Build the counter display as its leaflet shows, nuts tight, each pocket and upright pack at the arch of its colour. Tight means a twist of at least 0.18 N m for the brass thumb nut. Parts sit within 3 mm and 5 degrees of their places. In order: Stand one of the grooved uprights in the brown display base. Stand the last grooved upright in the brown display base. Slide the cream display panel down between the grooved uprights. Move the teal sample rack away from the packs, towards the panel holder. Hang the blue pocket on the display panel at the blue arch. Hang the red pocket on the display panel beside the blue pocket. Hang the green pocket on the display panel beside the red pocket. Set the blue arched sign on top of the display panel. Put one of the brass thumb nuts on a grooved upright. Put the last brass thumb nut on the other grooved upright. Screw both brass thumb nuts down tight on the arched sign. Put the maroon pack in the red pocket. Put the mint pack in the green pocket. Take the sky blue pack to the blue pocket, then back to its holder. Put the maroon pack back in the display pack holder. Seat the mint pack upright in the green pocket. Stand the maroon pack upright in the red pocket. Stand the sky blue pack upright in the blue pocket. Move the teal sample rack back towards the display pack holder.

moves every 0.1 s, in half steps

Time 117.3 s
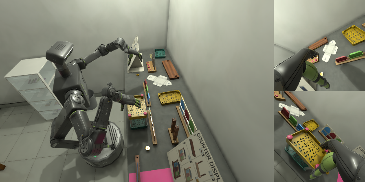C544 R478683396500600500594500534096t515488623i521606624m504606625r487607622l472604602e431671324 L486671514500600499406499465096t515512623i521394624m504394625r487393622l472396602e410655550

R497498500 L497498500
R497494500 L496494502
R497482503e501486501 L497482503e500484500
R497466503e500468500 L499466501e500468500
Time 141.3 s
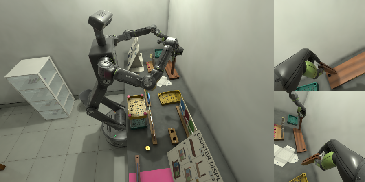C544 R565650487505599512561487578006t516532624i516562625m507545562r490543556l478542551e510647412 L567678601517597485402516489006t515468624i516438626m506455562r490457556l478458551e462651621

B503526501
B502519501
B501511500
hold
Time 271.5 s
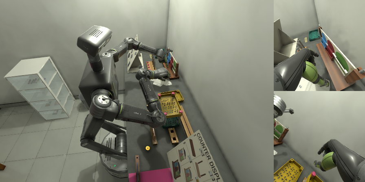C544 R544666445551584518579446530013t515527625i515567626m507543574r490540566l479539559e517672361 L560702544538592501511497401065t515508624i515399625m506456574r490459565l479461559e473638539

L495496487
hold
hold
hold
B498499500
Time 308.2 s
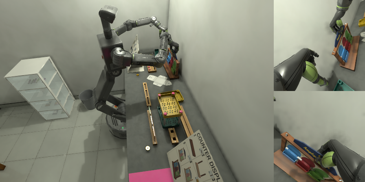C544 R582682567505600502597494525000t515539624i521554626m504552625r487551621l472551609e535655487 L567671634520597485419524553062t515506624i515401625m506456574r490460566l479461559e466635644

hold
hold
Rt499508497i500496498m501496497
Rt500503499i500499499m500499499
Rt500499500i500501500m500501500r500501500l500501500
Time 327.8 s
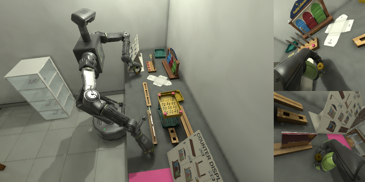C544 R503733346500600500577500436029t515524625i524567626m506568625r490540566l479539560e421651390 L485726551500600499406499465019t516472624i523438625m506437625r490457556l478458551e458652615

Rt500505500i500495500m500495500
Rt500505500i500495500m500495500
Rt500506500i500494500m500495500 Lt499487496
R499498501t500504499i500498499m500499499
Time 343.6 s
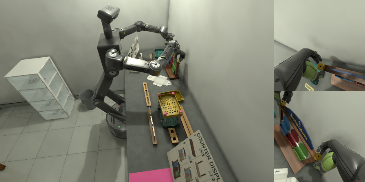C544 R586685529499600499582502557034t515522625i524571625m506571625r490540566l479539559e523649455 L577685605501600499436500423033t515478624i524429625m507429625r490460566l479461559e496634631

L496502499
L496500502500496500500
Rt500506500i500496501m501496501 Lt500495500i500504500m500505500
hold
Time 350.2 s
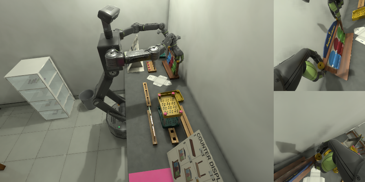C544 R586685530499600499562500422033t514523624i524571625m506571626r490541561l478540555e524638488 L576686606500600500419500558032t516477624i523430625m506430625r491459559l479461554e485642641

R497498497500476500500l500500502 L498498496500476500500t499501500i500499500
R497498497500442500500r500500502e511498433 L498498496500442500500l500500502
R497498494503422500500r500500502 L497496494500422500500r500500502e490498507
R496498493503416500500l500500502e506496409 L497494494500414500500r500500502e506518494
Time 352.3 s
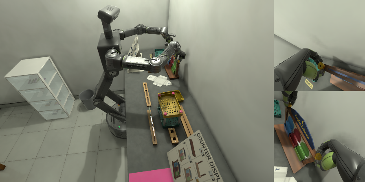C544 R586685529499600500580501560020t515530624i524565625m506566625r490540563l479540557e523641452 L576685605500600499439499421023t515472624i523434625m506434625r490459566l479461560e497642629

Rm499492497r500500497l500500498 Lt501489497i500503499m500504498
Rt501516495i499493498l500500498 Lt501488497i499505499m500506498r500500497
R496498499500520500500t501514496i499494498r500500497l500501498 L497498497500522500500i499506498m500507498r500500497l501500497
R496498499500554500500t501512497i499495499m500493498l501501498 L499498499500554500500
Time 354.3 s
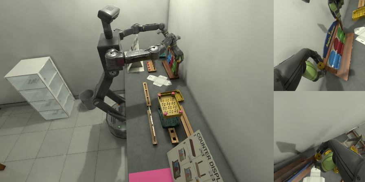C544 R586685530499600499563500422032t514524624i524570625m506571625r491540559l478541552e524637488 L576686606501600500419501558031t516476624i524430625m506430625r491460559l479461553e485644640

Rt501499500l500499504 Lr499500504
Rr500500504l501498504 Lt500501501m500499501
Rr500500502l501498503 Lr500500502l500500502
Rr500500502l501499503 Lr500500502
Rr500500502 Lr500500502
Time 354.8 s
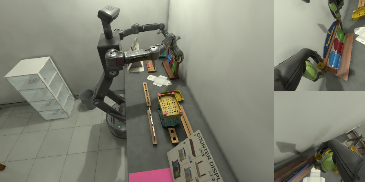C544 R586685530499600499563500422033t515523624i524571625m506571625r490540564l479538557e524637488 L576686606501600500419501558033t515477625i524430625m506429626r490459563l479462558e485644640

R497496497501480499500r500500502 L497498497500480500500r500500502l500500501
R498496496501446499500l500500501 L497498497499446501500r500500502
R497496494500424500500e512496418 L497496497500424500500l500499501
R497496494501418501500 L497494494500416500500
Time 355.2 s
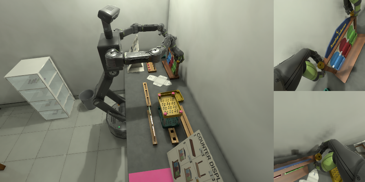C544 R586685530500600499585500448033t515523624i524571625m506571625r490540566l479538559e525637476 L576686606500600500404500528033t515477625i524430625m506429626r490460566l479461559e483643642

R498496496501418501500l500501501 L497496494500414500500
R497500497501410501500e495506418 L498498496500410500500
R497500497503404500500 L500496497500402500500
R498498496504404501500 L500496497500402500500
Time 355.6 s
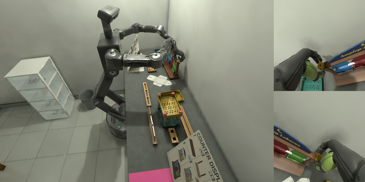C544 R586685530499600499599501513033t515523624i524571625m506571625r490540566l478539560e525638458 L576686605500600499408500461033t515477625i524430625m506429626r490459566l478461559e489642638

R498498496503408503500e492504456 L498498496500408500500
R498496496503428500500 L497498497500426500500
R500494497503464497500 L496498499500462500500
L497496500
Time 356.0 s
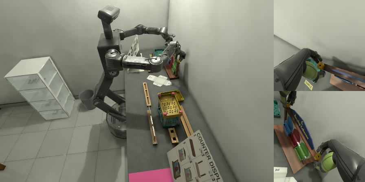C544 R586685529499600500580500560033t515523624i524571625m506571625r490540566l478539560e524639451 L576686605501600500439501421033t515477625i524430625m506429626r490459566l478461559e497643629

hold
Rt500504500i500496500m500495500 Lt500494500i500504501m500506500
hold
Ri500496500m500495500 Li500504500m500506499
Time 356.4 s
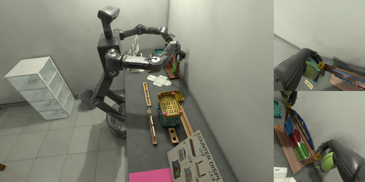C544 R586685529499600500580500560027t515526624i524568625m506568625r490540566l478539560e524639451 L576686605501600500439500421026t515473625i524432626m506433626r490459566l478461559e497643629

Rt500503500i500496500m500497500 Lt500496499m500502499
Ri500499500 Lt500493498i499504499m500503499r500500499l500500499
Rt500508498i499497499m500496498r500501498l501500498 Lm500503499r500500497l501500497
Rt501515496i499494498m500493497r500500497 Li499504499m500504499
Rt501515496i499493498m500492497l501500497 Lt500493498r500500497
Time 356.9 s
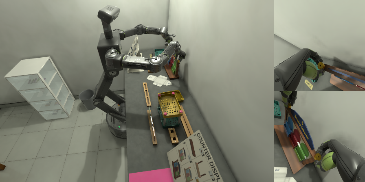C544 R586685529499600500580500560021t515529624i524565625m506565625r490540564l479539558e524639451 L576686605501600500439500421021t515470624i524434625m506435625r490459563l479461557e497643629

R497498497500516500500t501515496i499493498r500500497 L499496499500514500500t501492498i500505499m500504499r500500497l501500498
R496498499499548501500i499493498m500492497r500500497l501500497 L497498497500546500500l500500498
R496498502499572501500e508484535 L497498497500572500500m500504498r500500497l500500498
R497498503499580499500t502514496r500500497l500500498 L497498500500582500500t500492498r500500497l500500498
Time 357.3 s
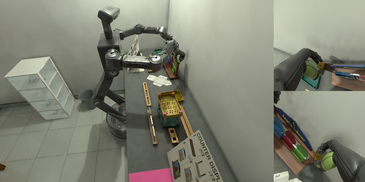C544 R586685529498600500595501532020t514530624i524564624m506565625r490540561l479539555e524637455 L576686605500600500418500443020t516470624i524434625m506435625r490460561l479461555e492643635

R499498501499580499500t503514496l500500498 L497498500500582500500
R499498501499582499500e507492571 L497498500500580500500r500499497l500499498
R499498501499582499500t504513497i499495499r500501498l500501498 L497498500500582500500t500491498
R499498501499582499500l500501498 L497498500501582499500l500499498
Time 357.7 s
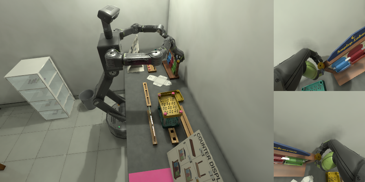C544 R586685530500600500596500472020t514530624i524564625m506565625r490540559l479540553e526635468 L576686605500600499400500501020t516470624i524434625m506436625r490459557l479460552e484643641

R499498501500582500500t503512497m500493498 L497498500501582499500r499499499l500499499
R497498500499582501500t503511497r499501499l500501499e488498602 L497498500500582500500t500492498l500499499e512504490
R497498500499566501500t501506499i499497500m500496499r500501499 L497498497499568499500t500496499i499503499m500502499r500499500
R494498500500534500500t500501500i500499500m500499500r500500501l500500501 L497498497500536497500t500499500i500501500m500501500r501500500l500501501
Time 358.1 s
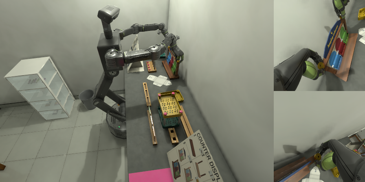C544 R586685530500600499565500424020t515530624i524565625m506565625r490541557l478541552e524635487 L576686606500600499416501555020t516470624i524434626m506435625r490458556l478459551e485644640

R496498499t500498500i500502500m500502500r500499501 Lt500502500i500498500m500498500
Rt501496500i500504500m500503500 Lt500504500i500496500m500496500r500501500
R496498499t501495500i500505500m500504499 Lt500505500i500495500m500495500
L497498497m500496500
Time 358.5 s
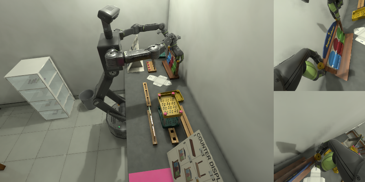C544 R586685530500600500562500422027t515526624i524568625m506568625r490540558l478541553e524635488 L576686606501600499419501559028t516474624i524430626m506432625r490459557l478460552e485645640

Ri500501500 Lt500503500r500501502l501500502
Rm500501500r500500502l500500502 Lt499502500r500501506
R498498496500484500500t500499500i500501500l500500503 L497496497500484500500l501501505
R497498494500452500500t500499500r500501505l500499503 L497498497501452501500
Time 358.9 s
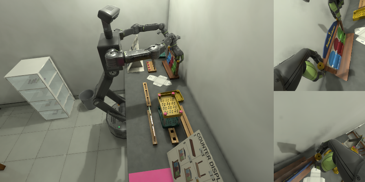C544 R586685531499600500566500425031t515524624i524570625m506570625r490540560l478541554e524635487 L576686606501600499416501555033t515477624i524429626m506430625r490460561l479460555e485645641

R497498494500428500500m500501500r500500504l500500503 L498498496501428501500r500500502l500500502
R496498493501420501500r500500504e508496414 L497494494500418500500m500499501r500500502l500500502
R496498496501416501500l500500502e504494415 L498494496499414499500
R497498497503412500500r500500502 L500496497499412499500r500500502
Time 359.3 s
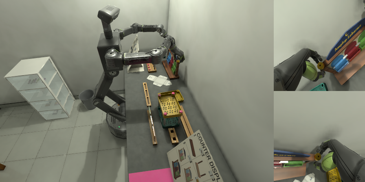C544 R586685530499600499596500474033t515523624i524571625m506571625r490540564l478540557e526635468 L576686605500600500400500500033t515477624i524428626m506429625r490460564l479461558e484643642

R497500497504406501500r500500502 L500498497500404500500l500500502
R498500496501404501500l501500501 L500496497500402500500r500500502
R500498494501406501500e492508454 L500496494500404500500
R498498496503422500500 L498496496500420500500
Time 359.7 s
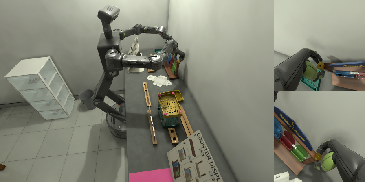C544 R586685529498600499590502543033t515523624i524571625m506571625r490540566l478540559e524637454 L576686605501600499424500434033t515477624i524428626m506429626r490460566l479461560e494643633

R500496497504456498500l500499501e498498487 L497496497500456500500
hold
R497494500 L497496500500498500500
Rt500505500i500495500m500496500 L497496500t500495500i500506500m500506500
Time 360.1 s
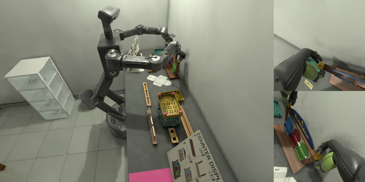C544 R586685529499600500580500560033t515523624i524571625m506571625r490540566l478539559e524636451 L576685605501600500439500421033t515477624i524428626m506429626r490460566l479461560e497643629

hold
Ri500495500m500496500 Li500506500m500506500
Rt500501500i500499500 Lt500499499i499502499m500501499
Rt501504499i499497499m500498499r500500499 Lt500496499i499503499m500502499r500500498l500500499
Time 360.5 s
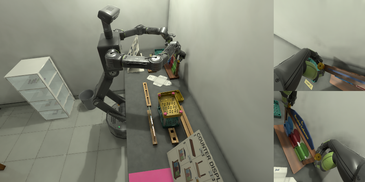C544 R586685529499600500580501560024t515527624i524566625m506567625r490540566l478539560e524636451 L576686605501600500439500421023t515473624i524434625m506434625r490460566l479461560e497644629

Rt501510498i499495499m500496499r500500497l501500497 Lt500492498i499504499m500504498r500500497l501500497
R496498499500510500500t501511497i499494499m500496499 L497496497500510500500t500494499i500503499m500503499
R496498499499540501500t501511497m500496499r500500497 L499498499500540500500t501493499i500504499m500504499r500500497
R497498500497568500500t501511497i499493498m500495498r500500497l501501497 L499498499500568500500t501492498i499505498m500505498r500500497l501500497
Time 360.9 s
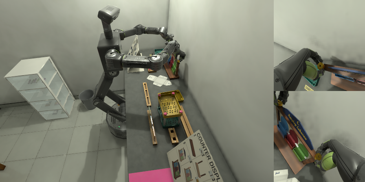C544 R586685529498600500591502542020t514530624i524565625m506566625r490540563l479539557e524636452 L576686605501600500424500435021t516471624i524435625m506435625r491460563l479461557e495644631

R497498503499580499500t502512497m500494498 L496498502500580500500t500491498e459494543
R497498503499582499500t502513497i499492498m500493498r500500497 L496498502500582500500t500490497i499506499m500505498r500500497
R499498501499582499500t503515496r500500497l500500498 L497498500500582500500t500489497i499506499m500505498r499500497l500500498
R499498501499582499500t503514496l500500498 L499498499500582500500t500487496i499507498m500506498l500500498
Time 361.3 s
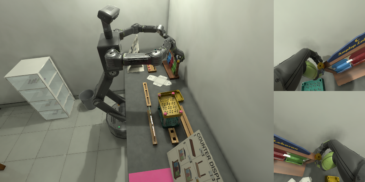C544 R586685530500600500598500482020t514530624i524564625m507566625r490540559l479540554e526634463 L576686605500600500400500491020t516470624i524435625m506435625r490460559l479461554e486643640

R497498500500582500500t503512497i498494498m499494498r500501497l500500498 L497498500500582500500t499488496r500499497l500500498
R497498500500582500500t503509498i498495499m499495499l500501498e495498592 L497498500500582497500t499486496i499509498m500508498r500499498l500499498e493504504
R497498500500582500500t503508498m500496499 L497498500500582497500
R497496500499572499500t502505499i500497499m500497499 L497498500501572499500t500491498i499505499m500505499
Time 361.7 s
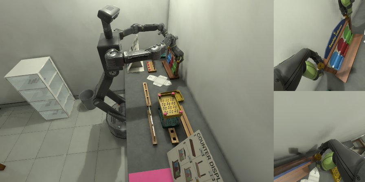C544 R586685530500600500571500429020t514530624i523565626m506566625r491541557l479541551e525634481 L576686606500600499412501548019t516470624i524436625m506436625r490460557l479460552e484644642

R497498500499540501500t500501500i500499500m500499500r500500501l500499501 L497498497500542500500t500498499i499501499m500501499r500500501l500501501
Rt500499500i500501500m500501500 L497498497500514500500t500501500i500498500m500498500l500501501
R494498497500502500500t500497500i500503500m500503500 Lt500503500i500496500m500496500
Rt500494500i500505500m500505500r500499501l500500501 Lt500503500i500496500m500496500
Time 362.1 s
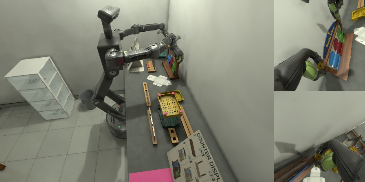C544 R586685530500600499562499422025t514528624i524567626m506568625r491541558l478540552e524634489 L576686606500600499419501559024t516473624i524433625m506433625r490460558l478461553e485645640

Rt501494500i500506500m500506500r500498503l501499502
Rt501496500i500503500m500502500r500498503l501499505 Lt500502500i500498500m500498500r500500502l501500502
Rr499500505 Lt499503500i500498500m500498500l500500503
R498498496501488501500 L498498496500490500500r500499504l500501503
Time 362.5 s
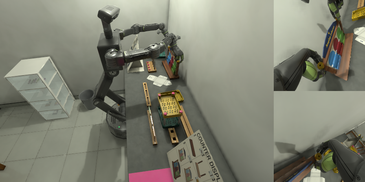C544 R586685531500600499563500422033t514523624i524571626m506571625r490539562l479539557e524634489 L576686606500600499418501558030t516476624i524430625m506430625r490460560l479461555e485645640

R498498496501458501500r500501503l500500503 L498498496500458500500r500500504l501501503
R497498494503430500500r500500502l500500502 L496496496501428501500m501499500
R496498493503416500500r500500502e509492406 L496494496500414500500l501500502
R496498493501412501500 L497496494500412500500r500500502
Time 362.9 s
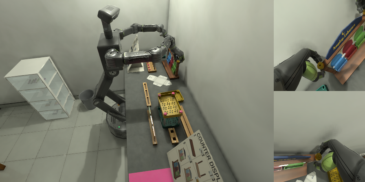C544 R586685530499600500594501465033t515523624i524571626m506571625r490540565l479539559e526633473 L576686605500600500400500509032t515477624i524429625m507429625r491460564l479462558e483643642

R498498496501408501500 L500496497500408500500l500500501
R499498499503404500500 L501496496500402500500r500500502l500500501
R498498496503404500500e491510431 L500498497500402500500
R498498496503410500500e492504451 L500496497500408500500l500499501
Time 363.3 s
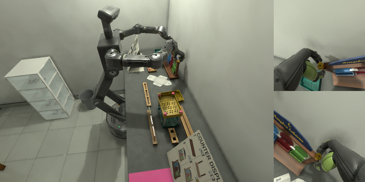C544 R586685529499600499594501535033t515523624i524571626m506571625r490540566l479539559e525635456 L576686605500600499419500442033t515477624i524429625m507429625r491460566l479462559e491643636

R498496496503422500500 L500496497500420500500
R500496497503454500500 L497496497500452500500
hold
R497498500500498500500
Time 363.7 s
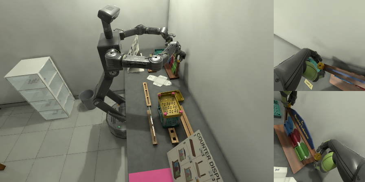C544 R586685529499600500580501560033t515523624i524571626m506571625r490540566l479539559e524636451 L576686605501600499439500421033t515477624i524429625m507429625r491460566l479461559e497643629

Rt500505500i500494500m500495500 Lt500497500i500504500m500505500
hold
Ri500494500m500495500 Li500504500m500505500
Rt501500500i500498500m500499500 Lt499497500i500504500m500504500
Rt501505499i499496499m500497499 Lm499500500
